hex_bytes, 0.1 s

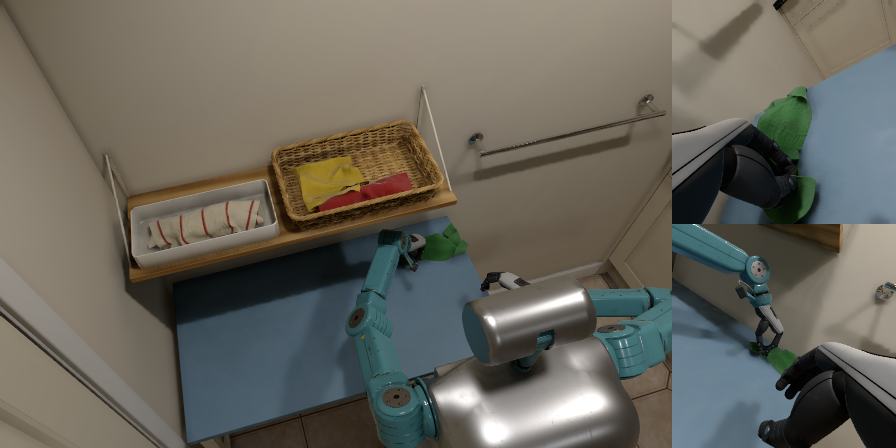R 404 1297 731, -41 91 11, -43 -30 85, 40, tips 15 20 124, 22 74 125, 4 74 126. L 202 1364 909, 0 100 0, -68 0 -74, 0, tips 16 -44 122, 22 -55 125, 3 -51 123. Base. Camera 1386, -3 79 61, 100 3 0

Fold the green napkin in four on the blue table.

80080080080080080095780080080080080080080080080081182F79E7FB80C7F2FFF800800800800800800800800800800800800
